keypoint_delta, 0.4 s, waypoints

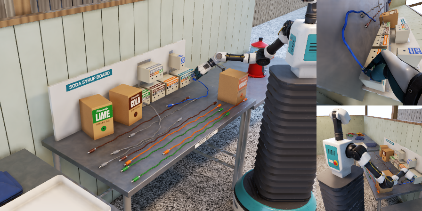R 302 981 2468, -48 78 40, -64 0 -77, 0, tips 20 41 124, 17 51 125, 7 44 67, -10 42 60, -21 41 54. Base. Camera 1053, 0 44 90, 100 -1 0

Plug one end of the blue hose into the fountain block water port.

R500501500507499509491499491t495486501i498517501m500500507r500499504l500499503 B500500500
